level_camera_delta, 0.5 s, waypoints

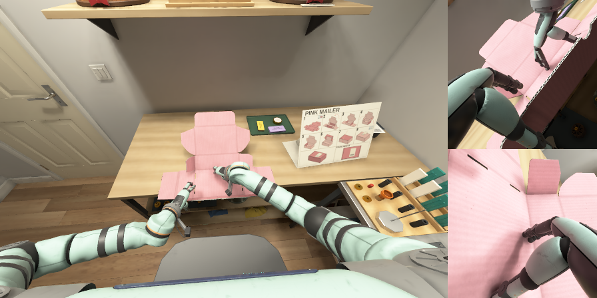R -6 666 372, 10 98 16, -78 -2 62, 81, tips 13 -12 103, 18 89 104, 4 90 105. L -144 621 253, 10 92 38, -22 39 -89, 81, tips 12 10 103, 18 -87 105, 4 -90 106. Base. Head -4 49. Camera 677, 0 77 64, 100 0 0

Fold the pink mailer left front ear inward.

R502510500501499501493t503514504i500500500m502497501 L470500505500499501499t500500501i500498500m500501500 B500500500 E501500
